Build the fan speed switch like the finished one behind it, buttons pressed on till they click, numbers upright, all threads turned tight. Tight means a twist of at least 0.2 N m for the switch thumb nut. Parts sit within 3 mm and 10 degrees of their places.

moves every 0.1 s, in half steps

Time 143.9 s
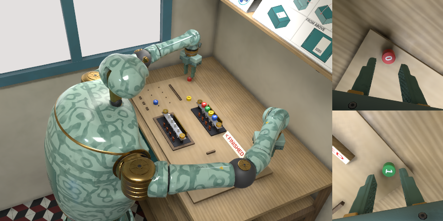C541 R606754478499600500600501492037e565703418 L538754623500600500571500429037e478708583

hold
hold
hold
R498516499500502500500 L502516501
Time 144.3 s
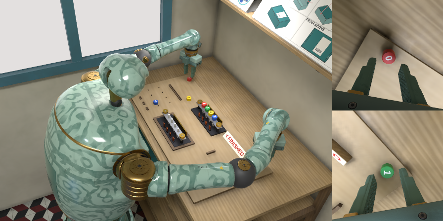C541 R606755478500600500600500492037e564704418 L538754623500600500571500429037e478708583

R497532497 L505534504
R497532500 L504534501
R497524500 L503524500
R497514500 L499514502501500498500
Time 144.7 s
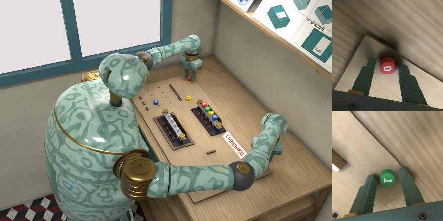C541 R606762478500600500600500491037e564707418 L539761623499600500571500429037e481710581

R498508499 L497508500
R498504499 L498504499
hold
R500500500
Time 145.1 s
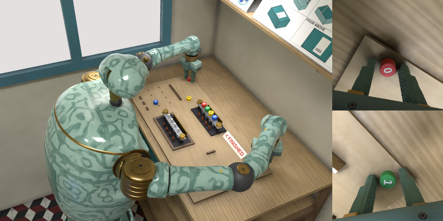C541 R606763478500600500600500491037e564708418 L539762623500600500571500429037e480711582

R500500500500500500463 L498498499500500500463
hold
R498498499
hold
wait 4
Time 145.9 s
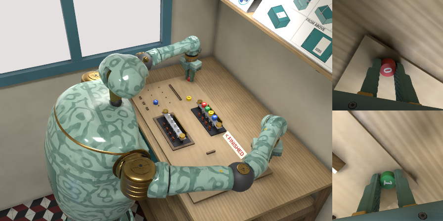C541 R606763478500600500600500491022e564708418 L539762623500600500571500429022e480711582

L498496499
L496484492500494500500
L494470479500488500500
L486464454498484499500
